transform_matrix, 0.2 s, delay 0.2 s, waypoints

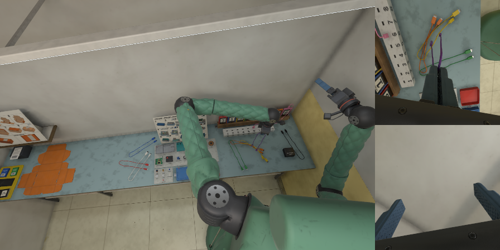R 758 -38 737, 75 65 -14, -42 62 66, 110. L 668 120 320, -1 0 -100, -99 -11 1, 3. Base. Camera -2 228 1422, 42 30 -85, 42 -90 -11
right matrix: -0.513 -0.418 0.750 0.758 0.439 0.622 0.648 -0.038 -0.737 0.662 -0.136 0.737; gripper: 0.110
left matrix: 0.111 -0.994 -0.012 0.668 -0.994 -0.111 0.005 0.120 -0.006 0.011 -1.000 0.320; gripper: 0.003
base: 0.000 0.000 0.000

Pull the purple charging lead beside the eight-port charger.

right matrix: -0.519 -0.428 0.740 0.758 0.434 0.614 0.659 -0.039 -0.737 0.663 -0.133 0.737
left matrix: 0.111 -0.994 -0.012 0.668 -0.994 -0.111 0.005 0.120 -0.006 0.011 -1.000 0.347; gripper: 0.004
